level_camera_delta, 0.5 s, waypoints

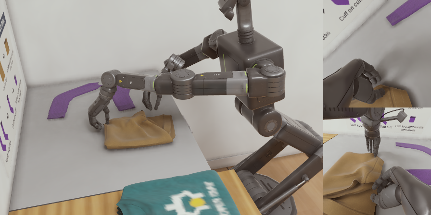R -83 886 1538, -1 84 -55, -100 0 2, 9, tips 15 35 125, 21 59 126, 4 59 126, -13 59 121, -27 61 109. L -302 915 1469, 20 98 5, 95 -21 22, 19, tips 15 -29 125, 21 -62 125, 4 -62 125, -12 -62 122, -27 -63 109. Base. Camera 1746, -3 50 87, 100 5 0

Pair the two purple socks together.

R477467513513510499509t500495500i500505500m500505500r500505500l500505500 L495464495499500505509t500503499i500494500m500495500r500493500l500492500 B500500500
